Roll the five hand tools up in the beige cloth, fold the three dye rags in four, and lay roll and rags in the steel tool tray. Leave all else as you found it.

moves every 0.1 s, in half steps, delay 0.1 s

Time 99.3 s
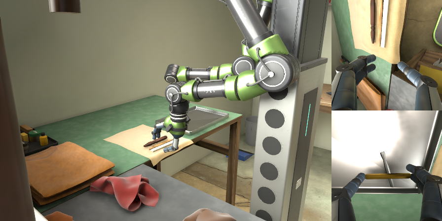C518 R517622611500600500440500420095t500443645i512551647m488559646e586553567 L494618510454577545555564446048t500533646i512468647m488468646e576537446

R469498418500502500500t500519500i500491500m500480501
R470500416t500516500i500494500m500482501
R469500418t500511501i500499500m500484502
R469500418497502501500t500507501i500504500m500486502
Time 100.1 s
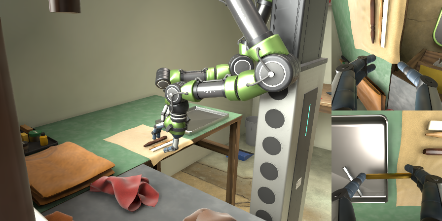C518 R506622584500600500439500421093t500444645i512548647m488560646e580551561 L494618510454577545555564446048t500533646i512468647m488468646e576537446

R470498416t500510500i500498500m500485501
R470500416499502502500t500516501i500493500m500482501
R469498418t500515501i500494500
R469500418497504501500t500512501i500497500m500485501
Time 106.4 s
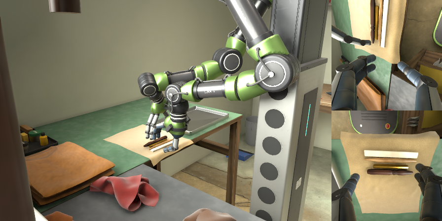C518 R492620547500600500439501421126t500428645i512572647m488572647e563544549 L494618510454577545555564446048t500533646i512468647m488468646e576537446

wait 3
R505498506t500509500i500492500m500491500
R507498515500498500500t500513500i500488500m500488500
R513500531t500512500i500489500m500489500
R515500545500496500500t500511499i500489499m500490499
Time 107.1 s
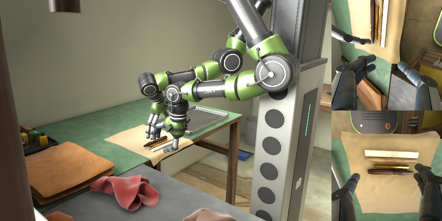C518 R492620548501600500439501420116t500433646i512566647m488566647e563544550 L494618509454577545555564446048t500533646i512468647m488468646e576537446

R520500555500496500500t500512500i500489500m500489500
R521500561500496500500t500512500i500489500m500489500
R523500562500496500500t500512499i500488500m500488500
R523500562502494501500t500512494i500488496m500489497
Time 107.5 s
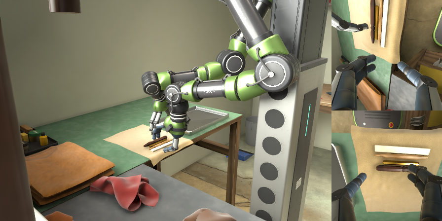C518 R495620556501600500441501419088t500447646i512553647m488553647e568546553 L494618510454577545555564446048t500533646i512468647m488468646e576537446

R523500562t500512489i500488492m500489493
R523500562502494501500t500513486i500487485m500487486
R522498564t500512490i500489488m500488487
R523500565500496500500t500511494i500490492m500489491
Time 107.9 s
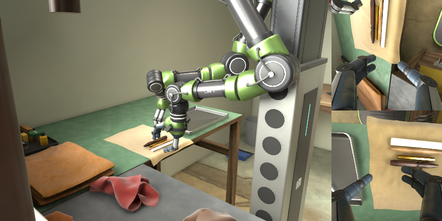C518 R498620566500600500443501418056t500463635i512536639m488537640e573549556 L494618510454577545555564446048t500533646i512468647m488468646e576537446

R522498564500496500500t500510498i500490497m500490496
R523500562500494500500t500506499i500494499m500491499
R523500562t500505500i500495500m500494500
R523500562500494500500t500501500i500499500m500499500
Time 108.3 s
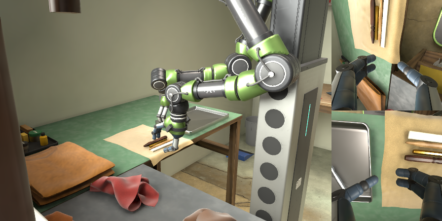C518 R502620577500600500446500416031t500476630i512525631m488524631e577550559 L494618510454577545555564446048t500533646i512468647m488468646e576537446

R523500562t500504498i500497499m500498499
R523500562500496500500t500502500i500497500m500498500
R523500562502496501500t500503499i500498499m500497499
R523500562502494501500t500505498i500496499m500495499
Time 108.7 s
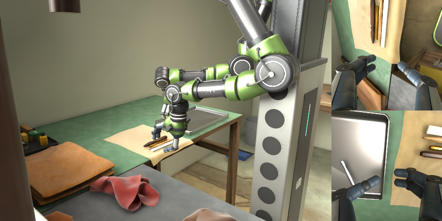C518 R505620587500600500448500415025t500479629i512522630m488521630e580552562 L494618510454577545555564446048t500533646i512468647m488468646e576537446

R523500562t500499500i500499500m500499500
R523498562500496500500t500498501
R523500562500496500500m500502501
R523502562500494500500
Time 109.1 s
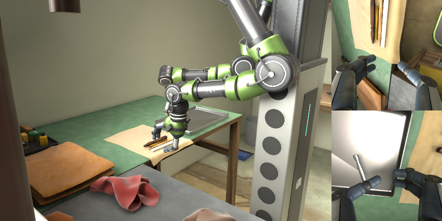C518 R509620597500600500450500413022t500480629i512520630m488519630e583552564 L494618510454577545555564446048t500533646i512468647m488468646e576537446

R522508559
R522514556502496501500
R521522554
R519526547
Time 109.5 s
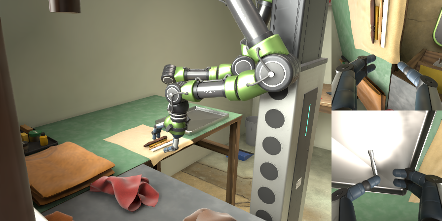C518 R512622607500600499453499412023t500479629i512520630m488520631e585553566 L494618510454577545555564446048t500533646i512468647m488468646e576537446

R516524537
R511518527
hold
hold
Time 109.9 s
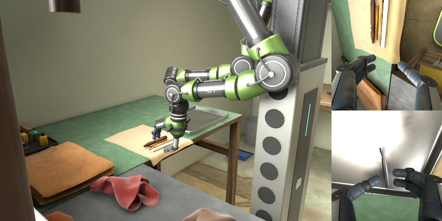C518 R515626614500600500453500412023t500479629i512520630m488520631e585552567 L494618510454577545555564446048t500533646i512468647m488468646e576537446

hold
hold
R500508500500498500500
R500516500
R497526501
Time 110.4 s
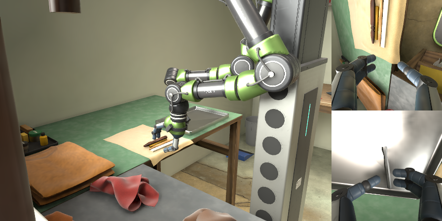C518 R515627615500600500453500412023t500479629i512520630m488520631e585552568 L494618510454577545555564446048t500533646i512468647m488468646e576537446

R496532502
R494532501
R496526502
R497516501
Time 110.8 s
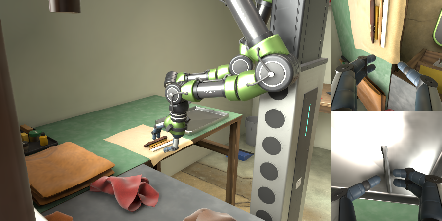C518 R514631615500600500454500411023t500479629i512520630m488520631e583552568 L494618510454577545555564446048t500533646i512468647m488468646e576537446

R500508500
hold
hold
hold
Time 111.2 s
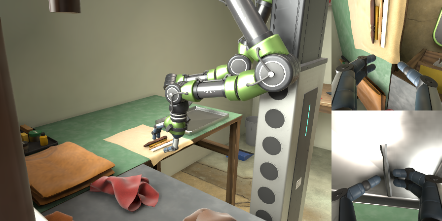C518 R514634615500600500454500411023t500479629i512520630m488520631e582551569 L494618510454577545555564446048t500533646i512468647m488468646e576537446

hold
hold
R501502498
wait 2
R502502501
hold
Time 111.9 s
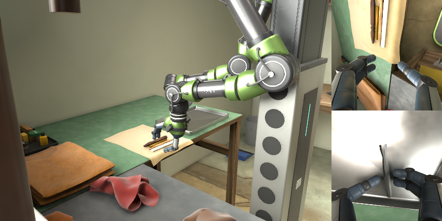C518 R514634615500600500454500411023t500479629i512520630m488520631e582551569 L494618510454577545555564446048t500533646i512468647m488468646e576537446

R502502501
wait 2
Rt500504500i500496500m500496500
Rm500495500
Rt500505500i500495500m500495500
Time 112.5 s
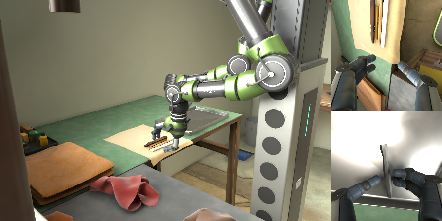C518 R514634616500600500454500411022t500480629i512519630m488519631e582551569 L494618510454577545555564446048t500533646i512468647m488468646e576537446

Rt500504501i500495501m500495500
R501500498t500504501i500495501m500495500
Rt500504501i500495500m500495500
Rt500501500i500497500m500495500
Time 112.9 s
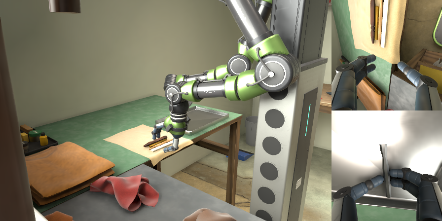C518 R514634616500600500454500411011t500486629i512513631m488513631e582551569 L494618510454577545555564446048t500533646i512468647m488468646e576537446

Rt500502499i500498499m500499499
Rt500504497i500497498m500498498
hold
Rt500505498i500496498m500496498
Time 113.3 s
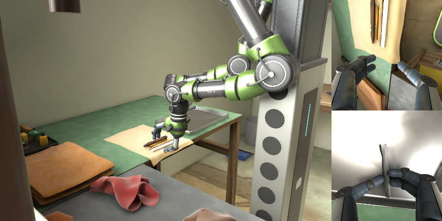C518 R514634616500600500454500411008t500486629i512512631m488512631e582551569 L494618510454577545555564446048t500533646i512468647m488468646e576537446

hold
hold
R501502498
hold
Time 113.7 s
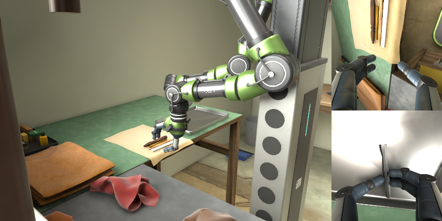C518 R514635616500600500454500411008t500487629i512512631m488512631e582551569 L494618510454577545555564446048t500533646i512468647m488468646e576537446

hold
R501492498
R501486498
R501478498
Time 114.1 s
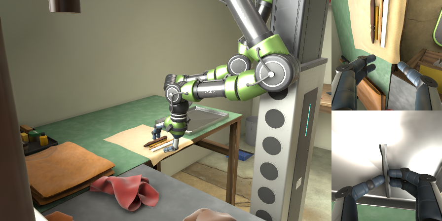C518 R514634615500600500454500411008t500487629i512512631m488512631e582551569 L494618510454577545555564446048t500533646i512468647m488468646e576537446

R500476500
R503474499
R503476499
R503482499
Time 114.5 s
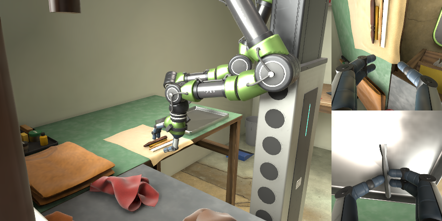C518 R514630615500600500454500411008t500487630i512512631m488512631e583552569 L494618510454577545555564446048t500533646i512468647m488468646e576537446

hold
hold
hold
R499494494500496500500
R497488486500494500500
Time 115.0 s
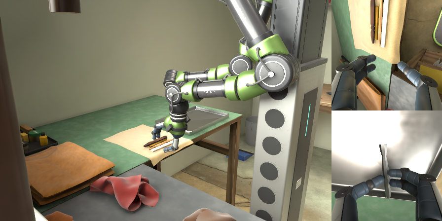C518 R514629615500600500454500411008t500487630i512512631m488512631e583552568 L494618510454577545555564446048t500533646i512468647m488468646e576537446

R493480471500488500500
R490474459502484501500
R486476447500476500500
R486482439500472500500
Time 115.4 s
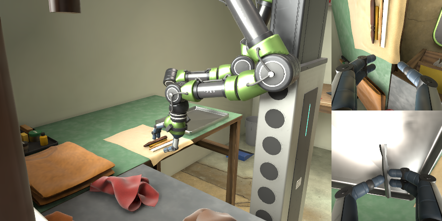C518 R512626611500600500460500408008t500487630i512512631m488512631e585552567 L494618510454577545555564446048t500533646i512468647m488468646e576537446

R484488435500468500500
R484494435500466500500
R484498435500466500500
R484498435500466500500
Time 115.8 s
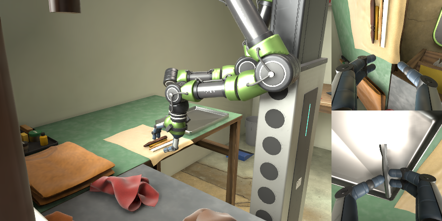C518 R510624600500600500478500403008t500487630i512512631m488512631e588553563 L494618510454577545555564446048t500533646i512468647m488468646e576537446

R482498434500466500500
R482498434500464500500
R482500434499464502500
R484498435499466502500
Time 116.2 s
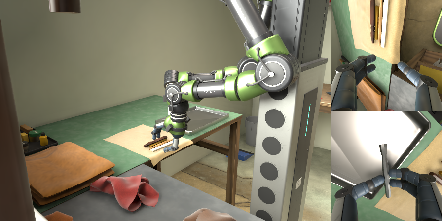C518 R506624590500600501497501400008t500487630i512512631m488512631e590554561 L494618510454577545555564446048t500533646i512468647m488468646e576537446

R484498435499466502500
R484498435500466500500
R482500434500466500500
R482500434500466500500
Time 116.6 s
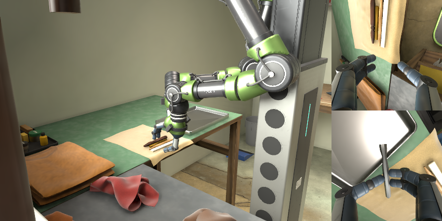C518 R503624579500600501517501401008t500487630i512512631m488512631e591554559 L494618510454577545555564446048t500533646i512468647m488468646e576537446

R482498434497466501500
R482498434497466501500
R484498435497466501500
R482498434500464500500
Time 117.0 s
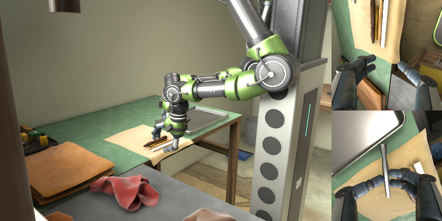C518 R500624568500600500536500407008t500487630i512512631m488512631e591554558 L494618510454577545555564446048t500533646i512468647m488468646e576537446

R484498435500464500500
R482498434500466500500
R482500434499466502500
R481502436499466502500
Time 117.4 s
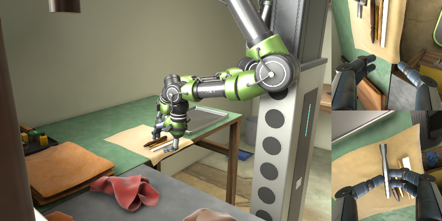C518 R497624557500600501554500416008t500487630i512512631m488512631e591554556 L494618510454577545555564446048t500533646i512468647m488468646e576537446

R478508436499468502500
R476514440500472500500
R477524448500478500500
R480530462500484500500
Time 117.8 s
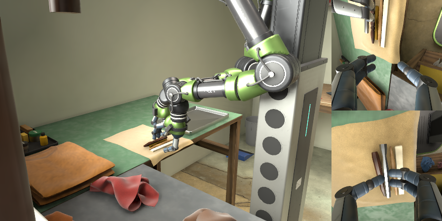C518 R493626547500600501568501427008t500487630i512512631m488512631e588553554 L494618510454577545555564446048t500533646i512468647m488468646e576537446

R488532475
R494526488
hold
hold
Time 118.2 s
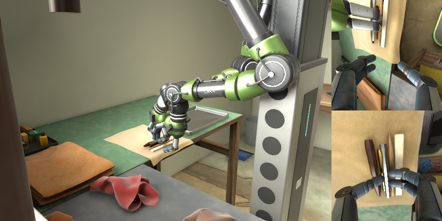C518 R491631543500600501572500430008t500487630i512512631m488512631e584552552 L494618509454577545555564446048t500533646i512468647m488468646e576537446

R503500499499500502500
hold
hold
R500500500
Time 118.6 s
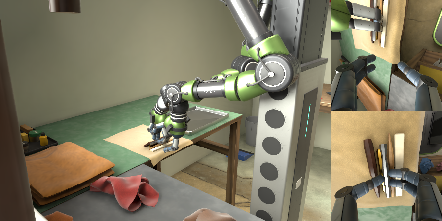C518 R491631543499600500572501430008t500487630i512512631m488512631e584552552 L494618510454577545555564446048t500533646i512468647m488468646e576537446

hold
Rt500505497i500497499m500497499
R502498501
Rt500503498i500498499m500499499
Rt500499501i500501500m500501500
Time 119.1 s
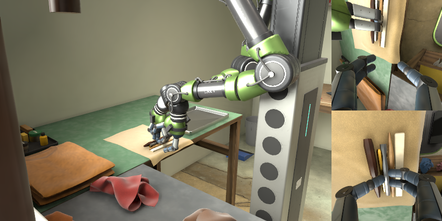C518 R491631543499600500572501430003t500490628i512510631m488510630e584552552 L494618510454577545555564446048t500533646i512468647m488468646e576537446

Rt500491502i500508500m500508500
hold
Ri500506500m500506500
hold
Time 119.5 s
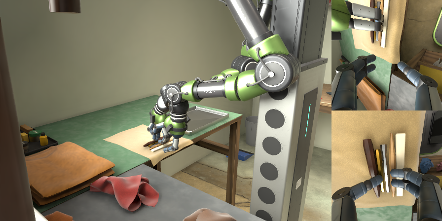C518 R491631543499600500572501430017t500482629i512516630m488516630e584552552 L494618510454577545555564446048t500533646i512468647m488468646e576537446

Rt500499500
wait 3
R502490501
R503478499
R503460499498500499500
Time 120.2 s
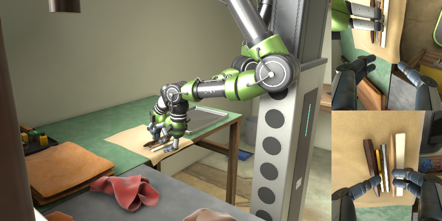C518 R491631543499600500572501430020t500481630i512518631m488518630e584552552 L494618510454577545555564446048t500533646i512468647m488468646e576537446

R504448501
R504448501
R504458501
R502472501
